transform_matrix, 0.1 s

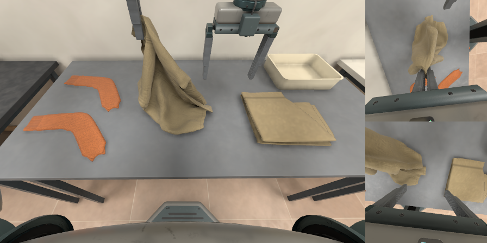R 504 -137 1032, 0 0 -100, 0 -100 0, 128. L 608 130 1101, 0 0 -100, -100 0 0, 7. Base. Head 0 53. Camera 130 0 1288, 60 0 -80, 0 -100 0
right matrix: 1.000 -0.001 -0.002 0.504 -0.001 -1.000 0.000 -0.137 -0.002 0.000 -1.000 1.032; gripper: 0.128
left matrix: 0.001 -1.000 0.003 0.608 -1.000 -0.001 0.004 0.130 -0.004 -0.003 -1.000 1.101; gripper: 0.007
base: 0.000 0.000 0.000
head: 0.001 0.918

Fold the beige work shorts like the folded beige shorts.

right matrix: 1.000 -0.001 -0.003 0.504 -0.001 -1.000 0.000 -0.137 -0.003 0.000 -1.000 1.031
left matrix: 0.001 -1.000 0.003 0.608 -1.000 -0.001 0.004 0.131 -0.004 -0.003 -1.000 1.103; gripper: 0.006
